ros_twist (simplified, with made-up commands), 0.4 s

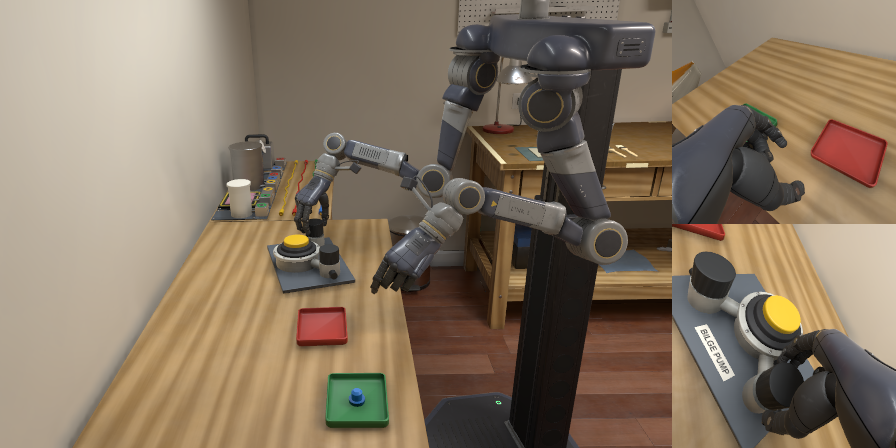R 519 -227 79, 0 0 -100, 79 61 0, 57, tips 15 11 124, 24 83 126, 6 83 126, -10 40 64, -22 40 57. L 419 253 145, 33 -33 -88, -70 -71 0, 29, tips 15 -16 125, 15 -77 125, 6 -43 75, -10 -40 66, -21 -39 59. Base. Camera 630 1219 692, -11 -92 -39, -99 13 -3

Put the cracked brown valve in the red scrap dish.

right_twist: {linear: {x: 0.001, y: -0.002, z: 0.001}, angular: {x: 0.00, y: -0.01, z: -1.88}}
right_gripper: {position: 0.057}
right_thumb: {thumb_x: 0.000, thumb_y: 0.000, thumb_z: 0.000}
right_index: {index_x: 0.000, index_y: 0.000, index_z: 0.000}
right_middle: {middle_x: 0.003, middle_y: 0.000, middle_z: 0.000}
right_ring: {ring_x: 0.000, ring_y: 0.000, ring_z: 0.005}
right_little: {little_x: 0.002, little_y: 0.000, little_z: 0.004}
left_twist: {linear: {x: 0.000, y: 0.000, z: 0.000}, angular: {x: 0.00, y: 0.00, z: 0.00}}
left_gripper: {position: 0.029}
left_thumb: {thumb_x: 0.000, thumb_y: 0.000, thumb_z: 0.000}
left_index: {index_x: 0.000, index_y: 0.000, index_z: 0.000}
left_middle: {middle_x: 0.000, middle_y: 0.000, middle_z: 0.000}
left_ring: {ring_x: 0.000, ring_y: 0.000, ring_z: 0.000}
left_little: {little_x: 0.000, little_y: 0.000, little_z: 0.000}
cmd_vel: {linear: {x: 0.000, y: 0.000}, angular: {z: 0.000}}
